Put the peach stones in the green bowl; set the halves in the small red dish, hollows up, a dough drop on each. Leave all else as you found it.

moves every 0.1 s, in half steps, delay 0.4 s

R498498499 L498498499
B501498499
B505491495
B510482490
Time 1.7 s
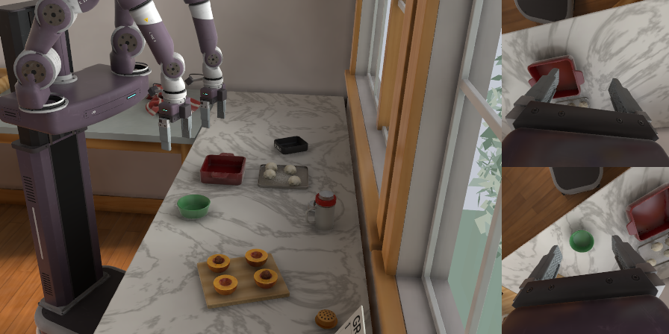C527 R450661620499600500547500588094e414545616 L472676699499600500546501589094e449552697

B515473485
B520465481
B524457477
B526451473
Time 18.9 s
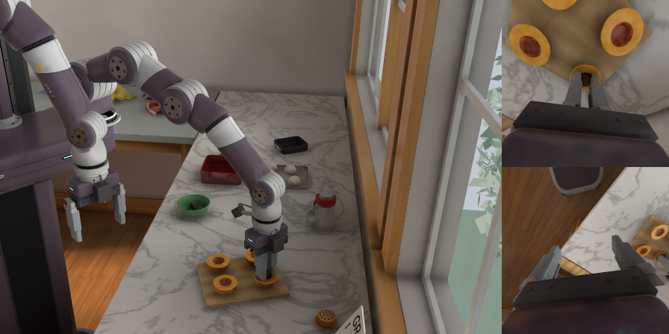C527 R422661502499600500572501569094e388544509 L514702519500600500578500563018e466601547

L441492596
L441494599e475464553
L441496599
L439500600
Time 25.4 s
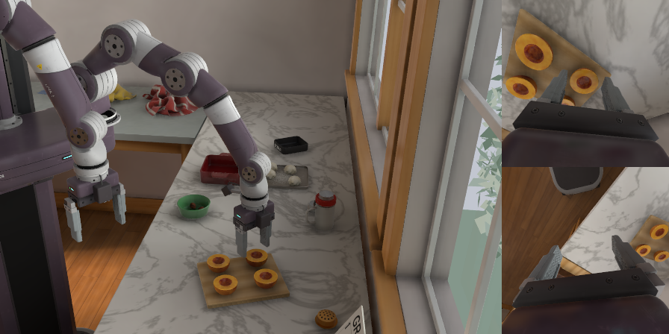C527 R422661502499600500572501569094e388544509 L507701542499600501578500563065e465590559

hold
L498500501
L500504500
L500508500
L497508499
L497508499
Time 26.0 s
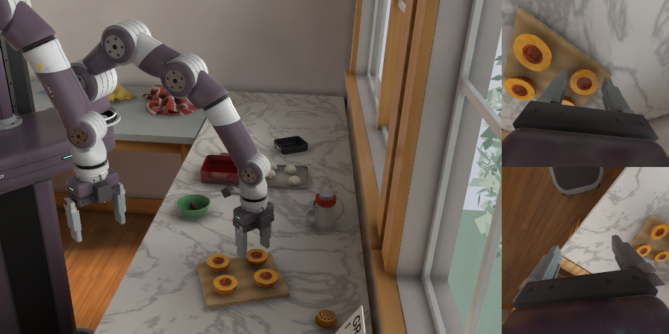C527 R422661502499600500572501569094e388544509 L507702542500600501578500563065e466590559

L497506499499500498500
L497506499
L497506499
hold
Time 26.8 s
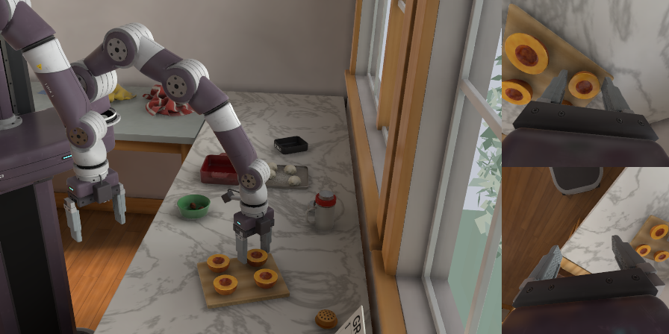C527 R422661502499600500572500569094e388544509 L507706542500600500578500563065e466594558

hold
L497498499500500500497
L497498499500500500496
hold
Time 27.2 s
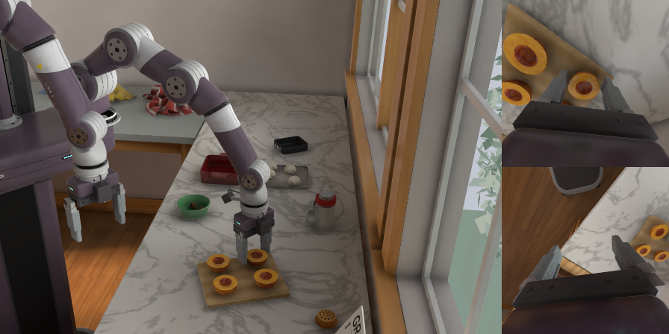C527 R422661502499600500572500569094e388544509 L507706542500600500578500563065e466594559

L497498499500500500497
hold
L498498501500500500497
hold
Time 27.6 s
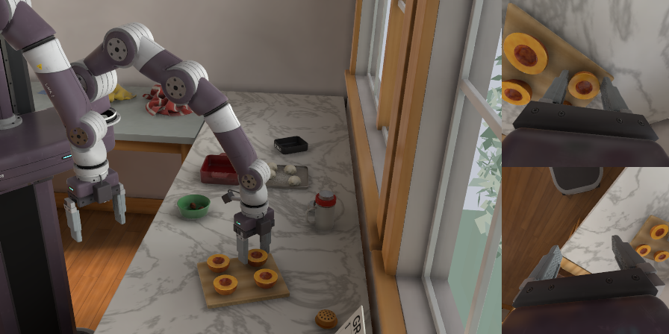C527 R422661502499600500572500569094e388544509 L507706542500600500578500563061e466595559

hold
hold
hold
hold
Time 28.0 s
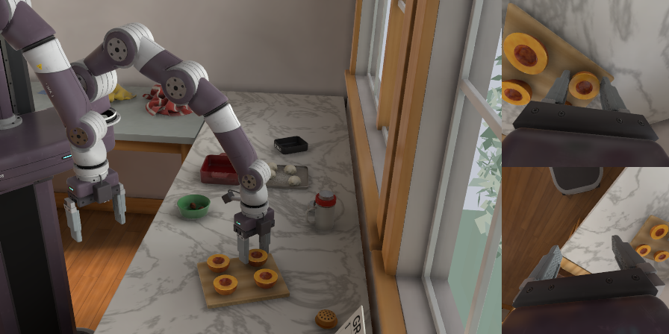C527 R422661502499600500572500569094e388544509 L507706542500600500578500563056e466595559

hold
hold
L497496499500500500497
L497496499500500500509
hold
L497498499500500500497
L497498499500500500509
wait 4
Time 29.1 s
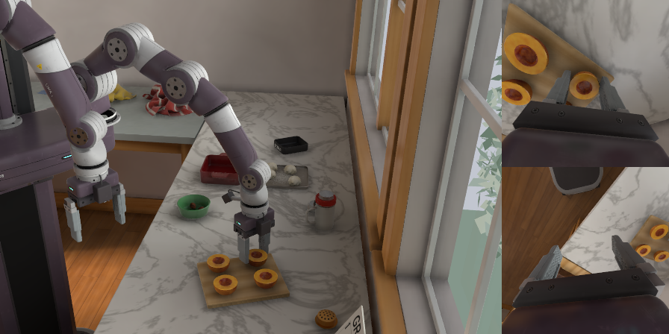C527 R422661502499600500572500569094e388544509 L507706542500600500578500563054e466595559

hold
hold
L496496501
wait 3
L498472501
L497448507
L491432534
L485434568
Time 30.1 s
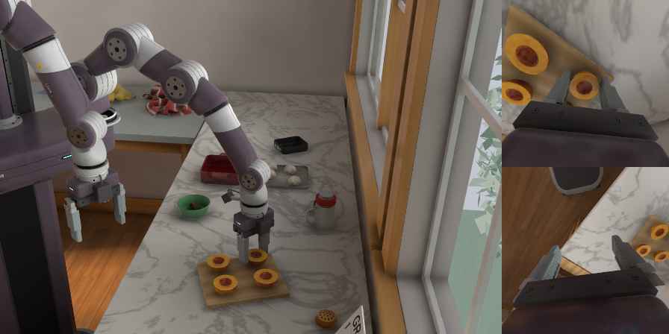C527 R422661502499600500572500569094e388544509 L507706542500600500578500563055e466594559

L481450591
L478474605
L478488612
L476492614
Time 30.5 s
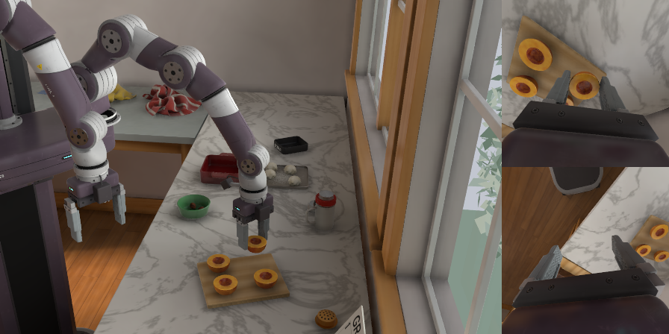C527 R422661502499600500572500569094e388544509 L506696547500600500578500563055e464586561

L477492614
L475494615
L476496616
L476500616
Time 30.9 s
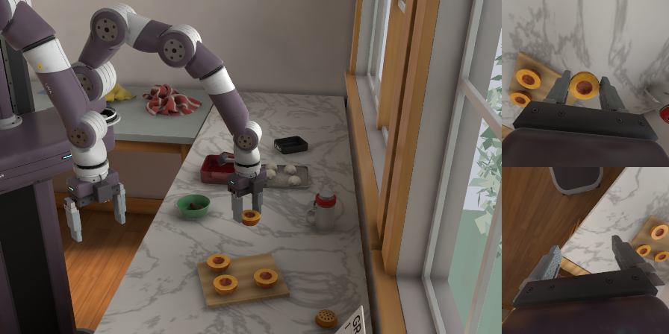C527 R422661502499600500572501569094e388544509 L502691569500600499578501563055e462577574

L478500615
L477502614
L477502614
Re500498500 L477504614e482516564
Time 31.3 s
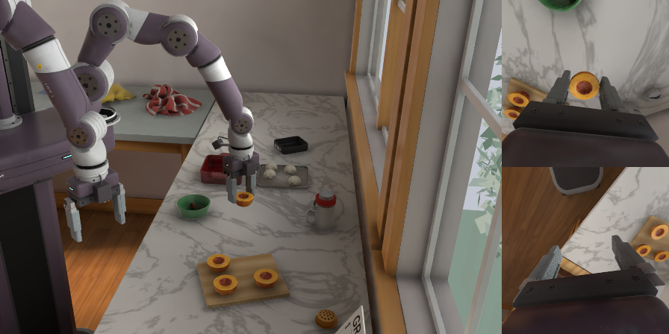C527 R422661502499600500572500569094e388544509 L498690592500600499578501563055e460574588

L477504614
L476504616
L476506616
L477508614503500501500
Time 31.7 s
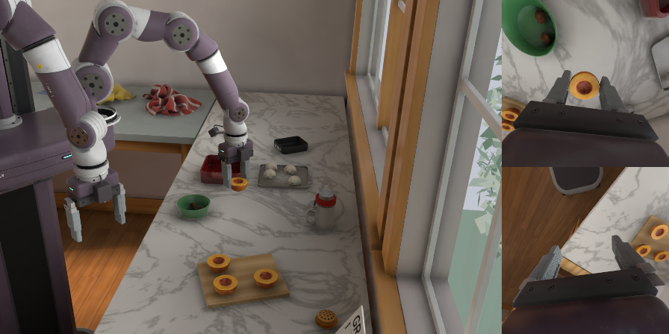C527 R422661502499600500572500569094e388544509 L493691616500600499578501563055e458574602

L477508611
L478508608
L480506590
L485504565
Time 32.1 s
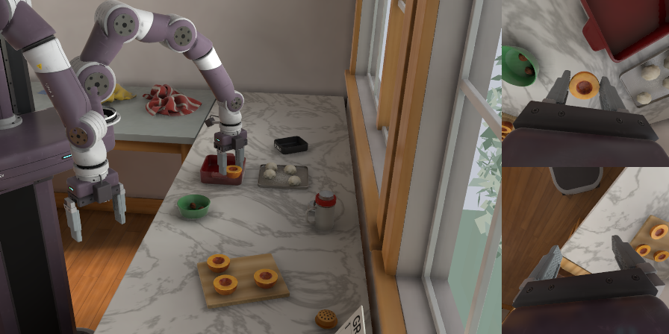C527 R422661502499600500572500569094e388544509 L489693639500600498578501563055e454579616

L491502537
L493500519
L498498508
L498496504
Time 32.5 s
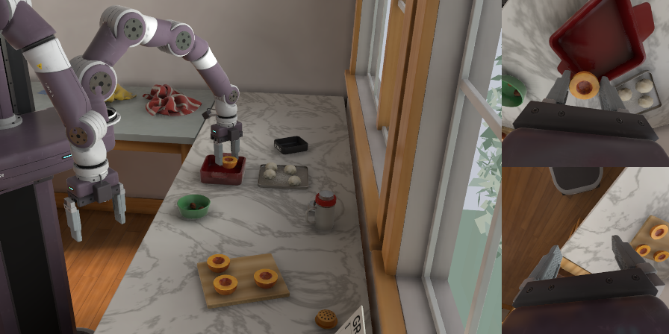C527 R422661502499600500572500569094e388544509 L485695660500600499578501563055e451584628

hold
hold
hold
hold
